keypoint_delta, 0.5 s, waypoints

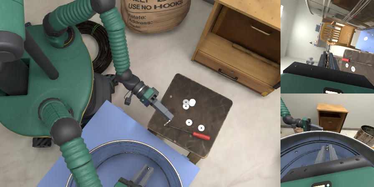R 29 1129 48, 50 56 66, 86 -28 -42, 16. L 125 1213 268, 74 15 -66, -14 99 8, 13. Base. Camera 2012, 0 96 29, 100 0 0

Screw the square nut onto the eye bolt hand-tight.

R494533493519483501491491513 L518515433496453485487477489 B500500500
